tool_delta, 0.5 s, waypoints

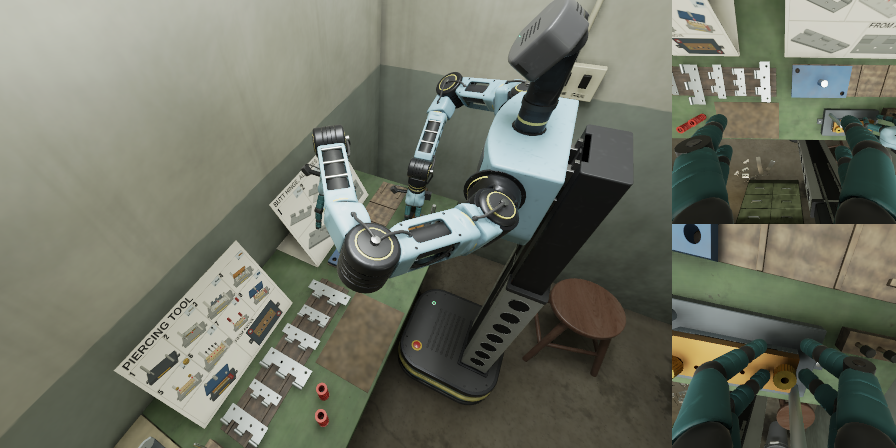R 224 935 843, 0 100 0, 30 0 95, 33, tips 19 -25 131, 19 24 131, -19 24 131, -19 -23 131. L -47 640 608, 0 100 0, 49 0 87, 112, tips 19 66 131, 19 -66 131, -19 -66 131, -19 66 131. Base. Camera 1002, -6 75 66, 100 8 0

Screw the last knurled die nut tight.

R487483499500500354491t500507500i500494500m500493500r500506500 L500500500500500500500 B500500500
